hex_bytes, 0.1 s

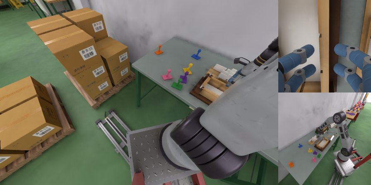R 556 429 346, -1 100 0, 69 1 72, 31, tips 19 -23 147, 18 23 147, -18 23 147, -18 -23 146. Base. Camera 519, 0 83 56, 100 0 0

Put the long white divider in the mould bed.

7FF8377C8800800800C8280082C7F48007D37F48007CF7F4800800800800800800
